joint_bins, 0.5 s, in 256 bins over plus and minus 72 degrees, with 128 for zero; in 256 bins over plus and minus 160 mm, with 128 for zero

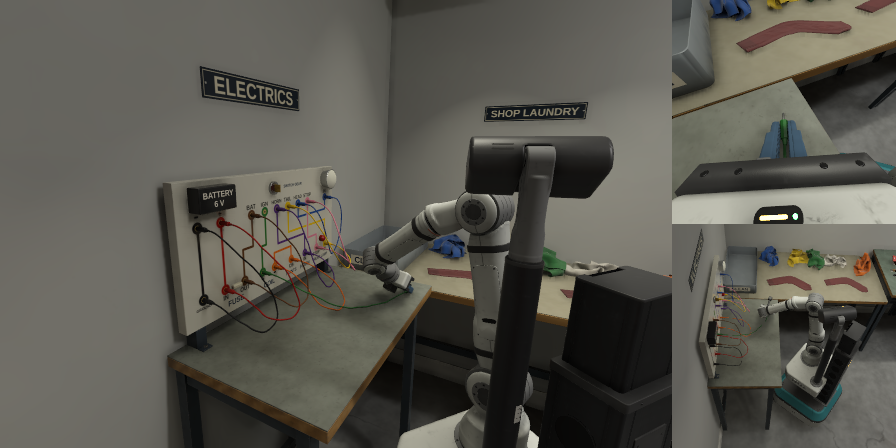R joints -19 5 123 -58 66 121, 485 -39 15, 26 -73 -63, -94 -34 0, 11. Torso joints 231. Base. Camera -420 597 492, 90 -37 -23, -38 -93 0

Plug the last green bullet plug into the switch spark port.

123 118 128 130 131 117 1 128 128 128 128
